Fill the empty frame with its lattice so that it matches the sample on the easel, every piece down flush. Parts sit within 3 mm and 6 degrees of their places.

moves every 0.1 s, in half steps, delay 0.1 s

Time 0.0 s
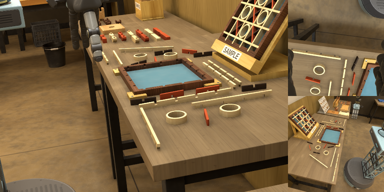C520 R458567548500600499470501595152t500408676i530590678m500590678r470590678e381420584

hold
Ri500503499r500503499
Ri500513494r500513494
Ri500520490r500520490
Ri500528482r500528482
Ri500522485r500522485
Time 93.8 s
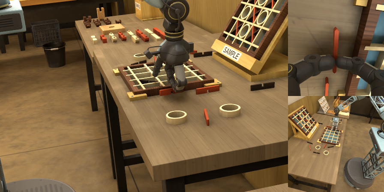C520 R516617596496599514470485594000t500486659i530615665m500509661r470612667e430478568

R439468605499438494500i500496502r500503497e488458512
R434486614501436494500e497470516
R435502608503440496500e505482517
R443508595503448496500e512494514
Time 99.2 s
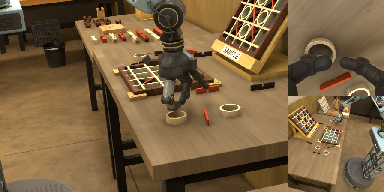C520 R518618551505600508552491585013t500481658i530623659m500517660r470625657e424480562

hold
R500498502
hold
hold
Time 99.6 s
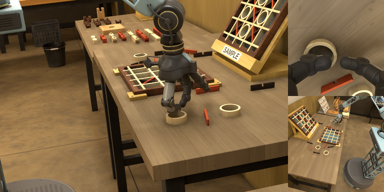C520 R518619551505600507552491585013t500481658i530623659m500517660r470625657e425480563

hold
hold
R502498502
hold
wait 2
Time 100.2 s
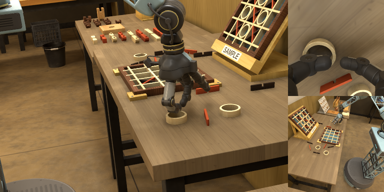C520 R518619551505600507552491585013t500481658i530623659m500517660r470625657e425480563

R500510500t500503500i500502498m500496500
R500520500t500505500m500495500
Rm500495500
R500506500t500504500m500495500
R500500502t500504500m500495500
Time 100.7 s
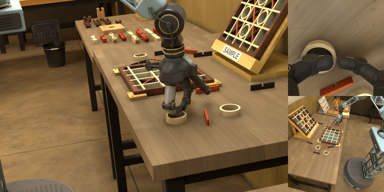C520 R518622551505600507552491585005t500484658i530622659m500513660r470625657e426481563

Rm500495500
Rt500504500
Rt500500499i500502498m500497498
Rt500501499i500499501m500496497r500496503
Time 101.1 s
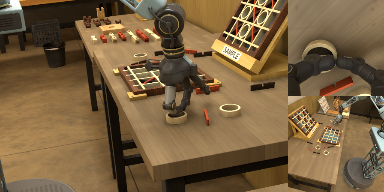C520 R518622551505600507552491585000t500487659i530622660m500510661r470625657e426481563

Ri500497503r500494505
Rt500503498i500496503m500495497r500493506
Rt500503499i500496503r500492506
R500482500i500497503r500492506e492492499
R500452500i500495504e484472501
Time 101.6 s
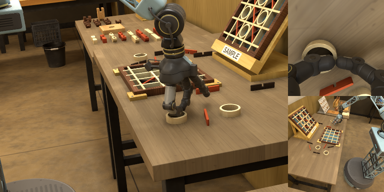C520 R518622551505600507552491585000t500486658i530617663m500509661r470618663e426481563

R500432520500514500500i500496503r500495504e485448513
R498432553500538500500t500503498i500499501r500496503
R498452587500554500500
R498472606502560500500r500500499
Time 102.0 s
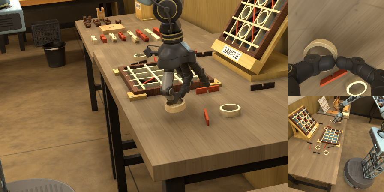C520 R518611556506600506562491578000t500486659i530611668m500509660r470611668e424472566

R497488611502562500500
R497496611502562500500r500500499
R499496612500562498500r500498501
R497498611500560498500
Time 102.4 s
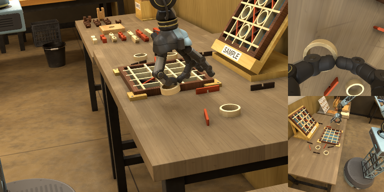C520 R518607578510599504589490544000t500486659i530614666m500509660r470610668e430457583

R498498607500558500500
R497500601500556500500
R498500597500554500500
R496504595500552500500e532478600
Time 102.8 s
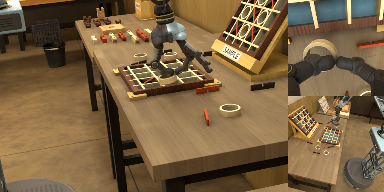C520 R518607600512599499599488502000t500486659i530614666m500509660r470608669e439447605

R499504591500550500500e529484595
R500510587500548500500e527492593
R499514583500546500500e527498595
R498522565498536500500e526506580
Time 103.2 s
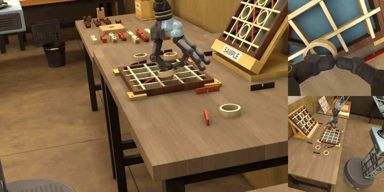C520 R518608619512599496593488466000t500486659i530614666m500509660r470608669e446444625

R499526536498524500500e523514553
R499524514500512500500e516514525
Re507506507
hold
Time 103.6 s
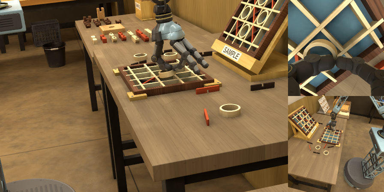C520 R518613628511599493585487449000t500486659i530614666m500509660r470607669e450446637

R498498500500500500500
R498500500
hold
R498500502502498502500
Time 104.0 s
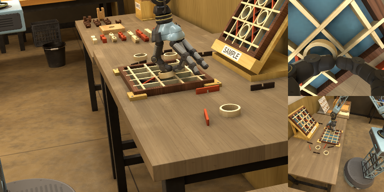C520 R518613629511599493585487448000t500486659i530614666m500509660r470607669e450446637

R498502502
R500506500502500502500
R500508500
R500508500
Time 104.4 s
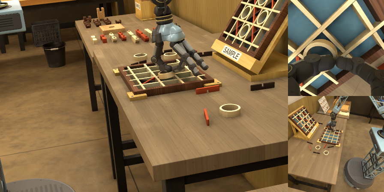C520 R517614629509599494585489449000t500486659i530614666m500509660r470607669e451447636

R498508500
R500510500
R500510500m500496499r500501500
R502512500i500502499r500502499
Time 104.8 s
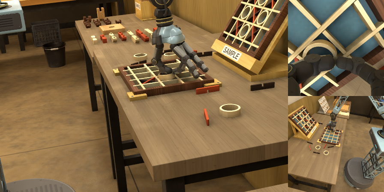C520 R517616629509599494585489448000t500486658i530614666m500509661r470608669e452448636

R502512500
R502512500m500496498
R500510500i500499500m500495497
Ri500498501
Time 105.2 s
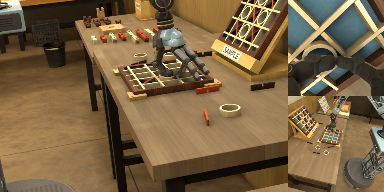C520 R518618628509599494585489449000t500487658i530615665m500510662r470609668e453450636

Ri500497502
Ri500496502r500501500
hold
R500500502497500495500
R498500502490500486500
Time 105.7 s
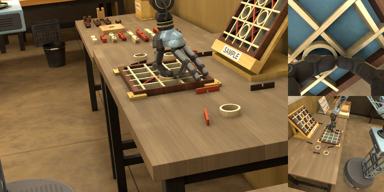C520 R518619628509599494585489449000t500487658i530610668m500510662r470611668e453450636

R495498503486498479500r500501499
R495498503491498484500
R498502502495500493500
R500506498t500502499r500499500
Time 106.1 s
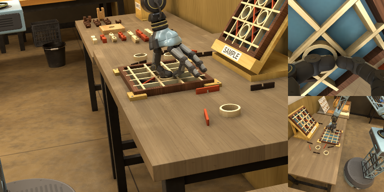C520 R517618629520597488584477451000t500487658i530610668m500510661r470611668e453448648

R500508500
hold
hold
hold
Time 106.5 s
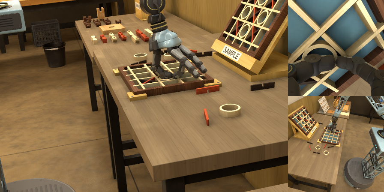C520 R517619629521597487583476450000t500487658i530610668m500510661r470610668e454449649

hold
R500498500t500501500m500497499
Rt500500499m500499500
R500498500t500499500m500501500
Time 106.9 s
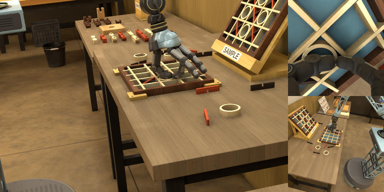C520 R517619629521597487583476450000t500487658i530610668m500510661r470610668e454449649

R500498500
R500496500t500498500m500502500
R500494500t500495500i500507496m500506499r500507496
R507480497502506500500t500494500i500510494m500507499r500510493e489488482
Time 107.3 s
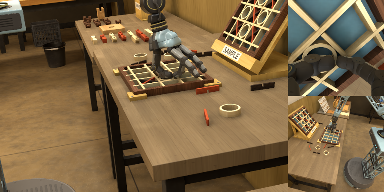C520 R517619629521597487583476450001t500486658i530610668m500511662r470610668e454449649

R520466492504512501500i500510493r500511492
R553458476506522499500t500498500i500507494
R587462461508530500500i500505495m500501500r500508493
R611474452510534500500r500505496
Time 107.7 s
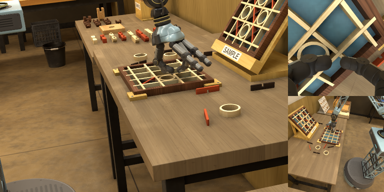C520 R522613626520597488579477443013t500481658i530620661m500517661r470620661e452446645

R618486447510536500500i500503498
R620494447511538498500
R620498447511538496500
R618500447511536496500
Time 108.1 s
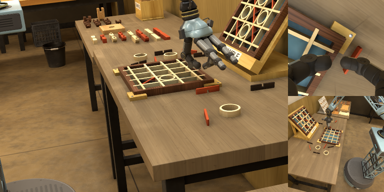C520 R546609616516598490561482423013t500481658i530625657m500517661r470624657e457457635

R616502447509536494500
R611506452507534493500
R604510457507532493500
R593518461505530493500
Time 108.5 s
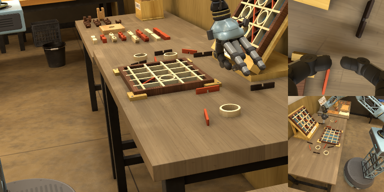C520 R570609605516598493538487409013t500481658i530625657m500517661r470624657e466476630

R582530463505526493500
R557538476503520494500
R529540485501512494500
R511528496501506496500
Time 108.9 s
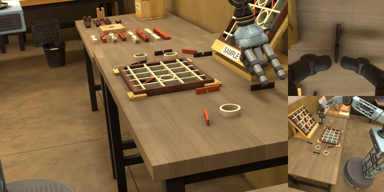C520 R586615598517598495520491402013t500481658i530625657m500517661r470624657e472499627

R502512500
hold
R500502500498500498500
R500500500
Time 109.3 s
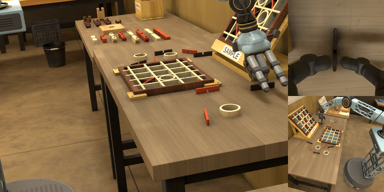C520 R588618597519598495517491402013t500481658i530625657m500517661r470624657e473503627

hold
Rm500499499
R498506500t500504500m500495499
R498516500t500505500
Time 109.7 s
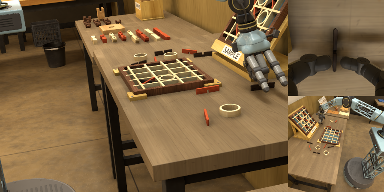C520 R588618597520598494517490402013t500481658i530625657m500517660r470624657e473503627

R500518500m500495500
Rt500504500m500495500
R500500500t500504500m500495500
Rm500495500
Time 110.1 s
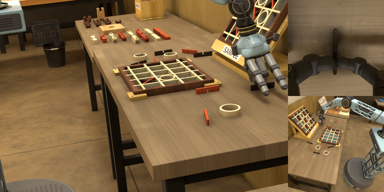C520 R588621597519598494517491402003t500485658i530625657m500512660r470624657e473504627

Rt500504500
Rt500500499i500499501m500498498r500499501
Rt500501498i500496504m500497497r500495504
Rt500502498i500494505m500495497r500493506
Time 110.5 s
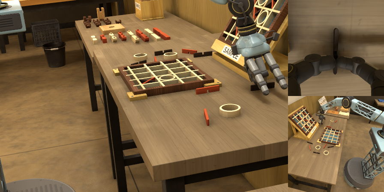C520 R588621597520598494517491402000t500487659i530625657m500510661r470624657e473504627

Ri500493506r500493506
R500484500i500494505r500492506
R500458502i500494504e495468495
R483442513500506500500i500497502
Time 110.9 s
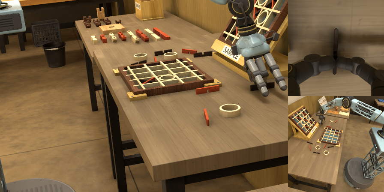C520 R588620597520598494517491402000t500486658i530618663m500509660r470617664e473504627

R454444530500518502500i500498501r500496502
R430456546499526504500i500496503r500496503
R416470557499530504500
R405486561501532504500
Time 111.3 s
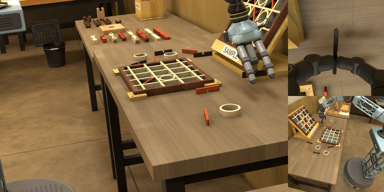C520 R580610602518598492507491401000t500486658i530614666m500509660r470610668e470485632

R398494566501534504500
R395498570501534506500
R395500572501534506500
R395502570501534506500r500501499
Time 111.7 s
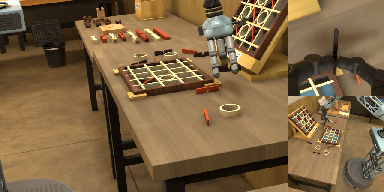C520 R559608616515598489483492402000t500486658i530610669m500509660r470609669e464466645

R395502570501536506500
R398504568501534506500e471456568
R407510560499530504500r500499501e475466558
R424516549499526504500e482480550
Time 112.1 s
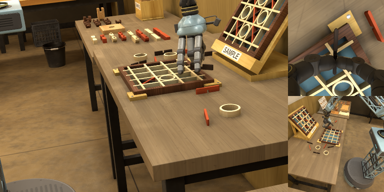C520 R538608630509599487460492409000t500486658i530610669m500509660r470610669e458454660

R451522533501518504500e495498536
R474526519502510502500r500501499e505510519
R489518504e507510507
Re504506501
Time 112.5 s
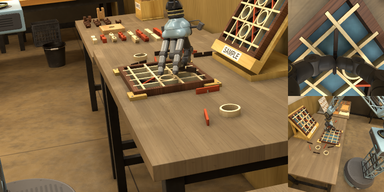C520 R527612638507599487448492415000t500486658i530610669m500509660r470609670e456452668

R500500500500500502500r500499500
hold
hold
hold
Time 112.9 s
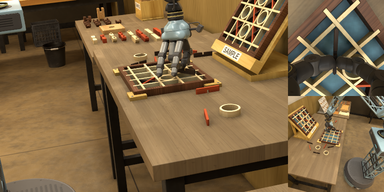C520 R526613638505599487447491416000t500486658i530610669m500509660r470608669e456453668

R500502500
R502504500
R502506500
R500506500
R500506498
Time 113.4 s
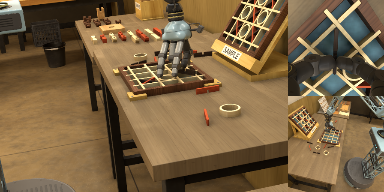C520 R526614638505599487447491416000t500486658i530610669m500509660r470608669e457454668

R502504498
R502506498
R500508500
R498510500500500498500
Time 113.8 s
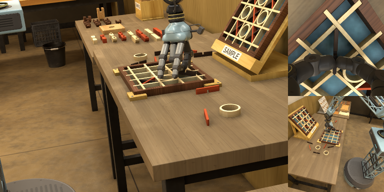C520 R527615638505599487447491416000t500486658i530610669m500509660r470608669e457455668

R498510500
R498512500498500498500
R500512500
R498510502498500498500
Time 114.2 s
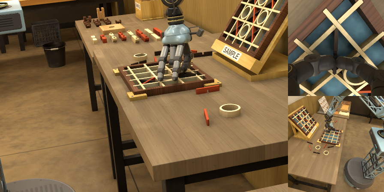C520 R526617637507599486447492416000t500486658i530610669m500509660r470608669e458456668

R498508500
hold
hold
hold
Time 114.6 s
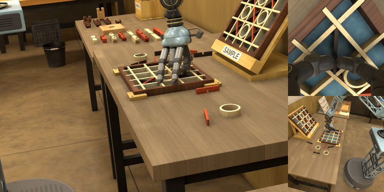C520 R526619637507599485447491416000t500486658i530610669m500509660r470609668e459457669

R500502500
Rt500502499m500497498
Rt500501500m500499500r500499500
R500500500t500499500m500501500r500499500
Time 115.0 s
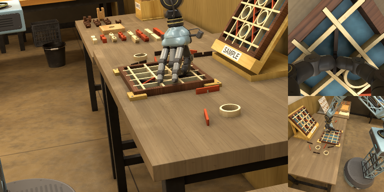C520 R526619638507599485447491416000t500486658i530610669m500509660r470609668e459457670

R500498500r500500501
Rt500498500m500502500r500500501
R500496500t500498500m500502500
R500492498500498500500t500496500m500504500r500500499
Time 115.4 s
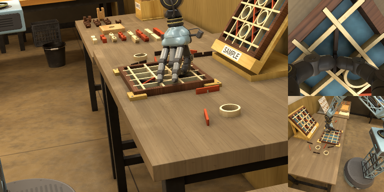C520 R526619638507599485447491416001t500485658i530610669m500510660r470611668e459457669

R504478489502488500500t500495500i500505496m500506500r500503498
R511466474504476503500t500497500i500510493r500510493
R523466443505464505500i500512491r500511492
R533478423505456507500i500509492r500509492
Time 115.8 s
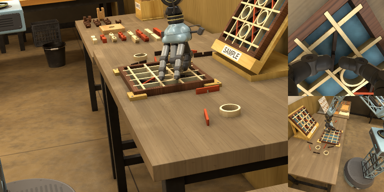C520 R527615635508599487454492411011t500481658i530614666m500515660r470614666e457454665

R540486408507452507500i500506495r500506495e505510377
R541494402507448507500r500504496e506524371
R542500396507446507500i500505496r500503498e505538375
R541514402505446507500i500503497e511552390
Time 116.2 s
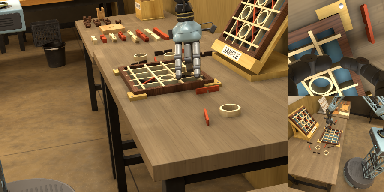C520 R535611618506600492487493401012t500481658i530622659m500517660r470623658e458455642

R538524416505452507500
R523532445503466505500
R511536476502480502500i500503497
R503522496
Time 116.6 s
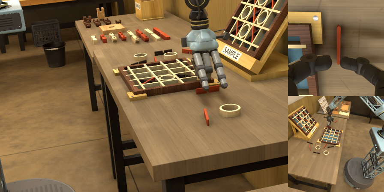C520 R542616600502600497521496402012t500481658i530622659m500517660r470625657e460467624

hold
R498500500
hold
hold
